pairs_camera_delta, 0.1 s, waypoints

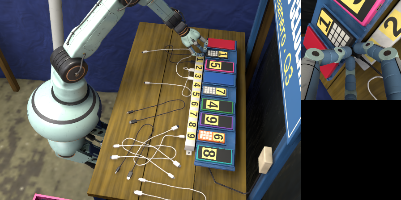R 267 -246 1641, 67 53 52, -73 33 60, 10, tips 0 -7 142, 13 6 145, -15 8 146. Base. Camera 1232, -1 -62 -78

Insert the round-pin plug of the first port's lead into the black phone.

position x=-9 y=-8 z=-10 rotation rx=-0.2 ry=+0.1 rz=-0.3 grip=+54 thumb thumb_x=+0 thumb_y=-35 thumb_z=+5 index index_x=+26 index_y=+16 index_z=+2 middle middle_x=-27 middle_y=+16 middle_z=+1 | base forward=+0 left=+0 turn_left=+0.0
